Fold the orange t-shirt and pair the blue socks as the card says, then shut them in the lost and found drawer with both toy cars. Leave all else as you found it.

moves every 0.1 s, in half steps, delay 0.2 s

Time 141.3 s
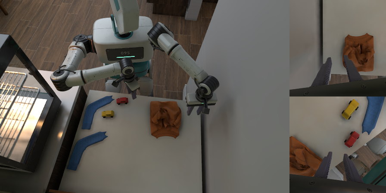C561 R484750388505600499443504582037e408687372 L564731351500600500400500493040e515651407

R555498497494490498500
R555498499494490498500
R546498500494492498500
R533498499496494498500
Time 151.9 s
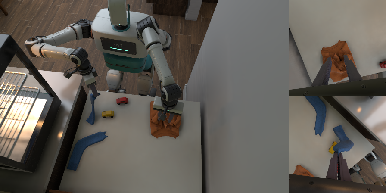C561 R433732378510598483455520587003e361687421 L526731342500600500403500524040e503647412

R486454457486504497500
R490452453486504499500
R495452447484504499500
R497452444484506499500
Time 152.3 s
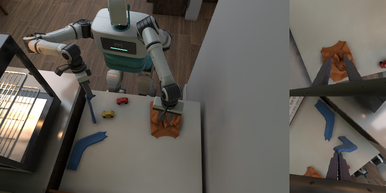C561 R430720368512595473457530585003e362682423 L526731342500600500403500524040e503646411

R498456438484506499500
R502462436484506499500
R502472436482506498500
R500480434482506498500
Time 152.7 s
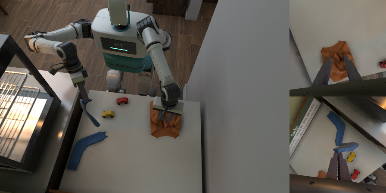C561 R429711356512592463461538584003e365679422 L526731342500600500403500524040e503646411

R496488433484504499500
R496496435486502499500
R494498435488502499500
R494500433488502499500
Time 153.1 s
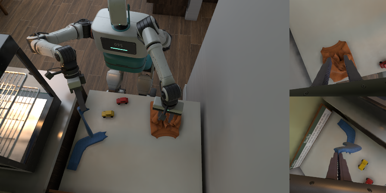C561 R429707342512587453464548580003e369679419 L526731342500600500403500524040e503646411

R492500431486502499500
R492500433486502499500
R493500447490502499500
R497500464492502499500
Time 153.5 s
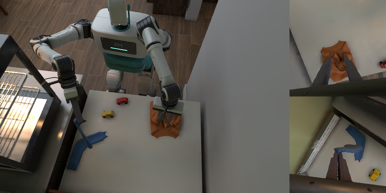C561 R428707327512583445466555576003e373680416 L526731342500600500403500524040e503646412

R498500480
hold
hold
hold
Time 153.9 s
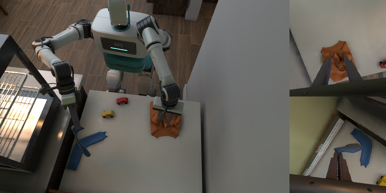C561 R427707320511580442467558574003e375682414 L526731342500600500403500524040e503646411

hold
hold
hold
hold
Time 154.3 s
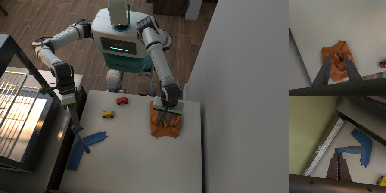C561 R427707321511580441467558574003e375682414 L526731342500600500403500524040e503646411

hold
hold
hold
hold
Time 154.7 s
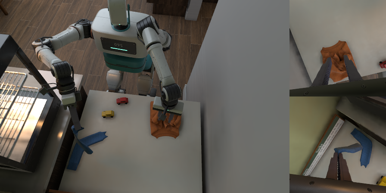C561 R427707321511580442467558574003e375682414 L526731342500600500403500524040e503646411

hold
hold
hold
hold
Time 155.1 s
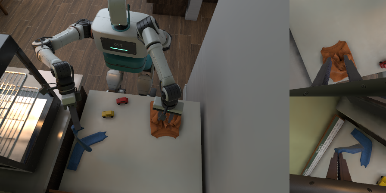C561 R427707321511580442467558574003e375682414 L526731342500600500403500524040e503646411

hold
hold
hold
hold
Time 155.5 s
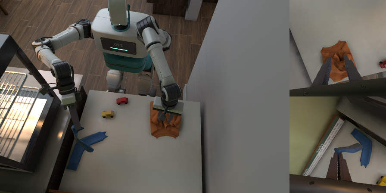C561 R427707321511580442467558574003e375682414 L526731342500600500403500524040e503646411

hold
hold
hold
hold
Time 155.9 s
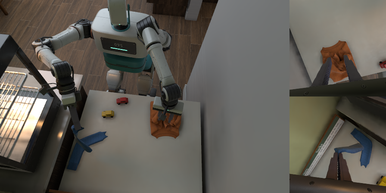C561 R427707321511580442467558574003e375682414 L526731342500600500403500524040e503646411

hold
hold
hold
hold
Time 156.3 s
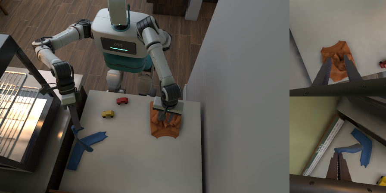C561 R427707321511580442467558574003e375682414 L526731342500600500403500524040e503646411

hold
hold
hold
hold
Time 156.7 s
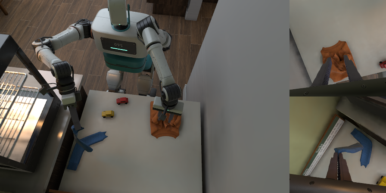C561 R427707321511580442467558574003e375682414 L526731342500600500403500524040e503646411

hold
hold
hold
hold
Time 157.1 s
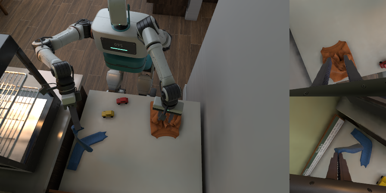C561 R427707321511580442467558574003e375682414 L526731342500600500403500524040e503646411

hold
hold
hold
hold
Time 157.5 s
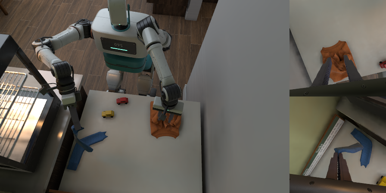C561 R427707321511580442467558574003e375682414 L526731342500600500403500524040e503646411

hold
hold
hold
hold
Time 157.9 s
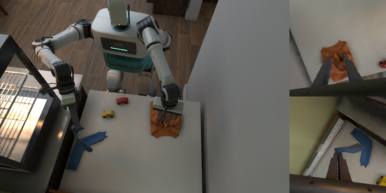C561 R427707321511580442467558574003e375682414 L526731342500600500403500524040e503646411

hold
hold
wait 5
R516500497500496500500
R534500497500490500500
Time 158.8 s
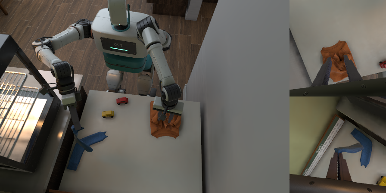C561 R427707321511580442467558574003e375682414 L526731342500600500403500524040e503646411

R551502497500484502500
R561504495500480504500
R567508496502478504500
R567508496502480504500
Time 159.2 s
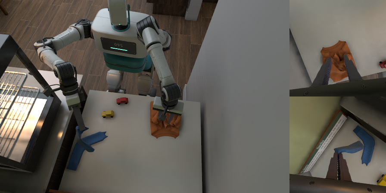C561 R433707320515581443461558572003e379682412 L526731342500600500403500524040e503646411

R563510496499482506500
R562510498497484506500
R560514497497488508500
R560518497497490508500
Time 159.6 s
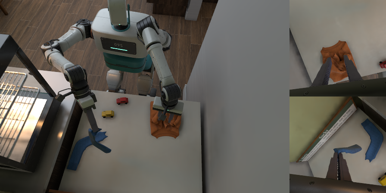C561 R448709319520582446448555565003e389682409 L526731342500600500403500524040e503646411

R560520499497490508500
R556522501499490508500
R544520500499492506500
R530514501500496504500
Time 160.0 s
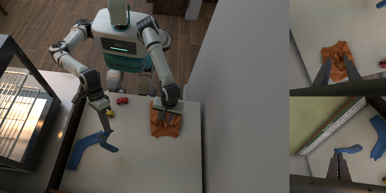C561 R463714319520582447439553559003e401682406 L526731342500600500403500524040e503646411

R514506499
hold
R500500500
hold
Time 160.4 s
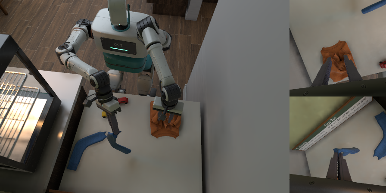C561 R468716319519583448436551558003e405683405 L526731342500600500403500524040e503646411

hold
hold
hold
hold
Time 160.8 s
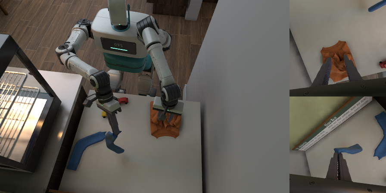C561 R468716319519583447436551558003e405683405 L526731342500600500403500524040e503646411

hold
hold
hold
hold
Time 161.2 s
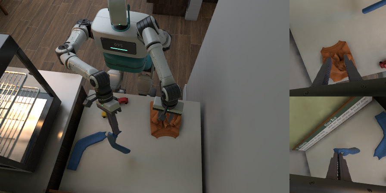C561 R468716319519583447436551558003e405683405 L526731342500600500403500524040e503646411

hold
hold
hold
hold
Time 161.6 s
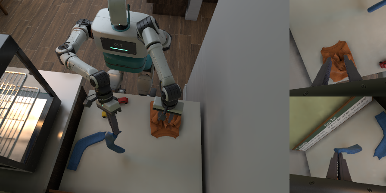C561 R468716319519583447436551558003e405683405 L526731342500600500403500524040e503646411

hold
hold
hold
hold
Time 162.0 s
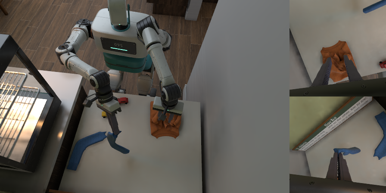C561 R468716319519583447436551558003e405683405 L526731342500600500403500524040e503646411

hold
hold
hold
hold
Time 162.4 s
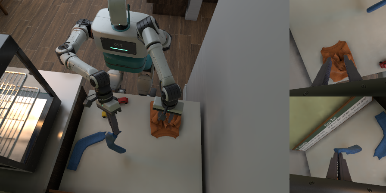C561 R468716319519583447436551558003e405683405 L526731342500600500403500524040e503646411

hold
hold
hold
hold
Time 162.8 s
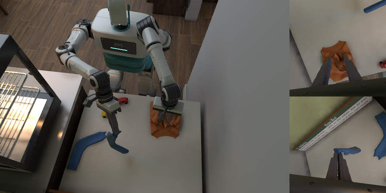C561 R468716319519583447436551558003e405683405 L526731342500600500403500524040e503646411

hold
hold
hold
hold
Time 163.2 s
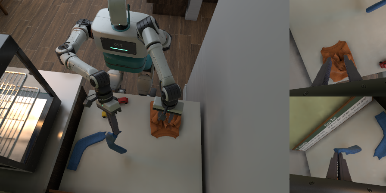C561 R468716319519583447436551558003e405683405 L526731342500600500403500524040e503646411

hold
hold
hold
hold
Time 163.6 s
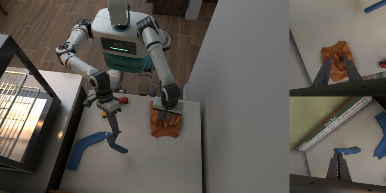C561 R468716319519583447436551558003e405683405 L526731342500600500403500524040e503646411

R500502500500498502500
R501510506502498502500
R505520514504498502500
R504530522508496505500
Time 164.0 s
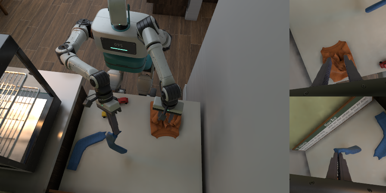C561 R468716319519583447436551557003e405683405 L526731342500600500403500524040e503646411

R505538529510496505500
R507542531510496505500
R509542533512496505500
R509538533512496503500
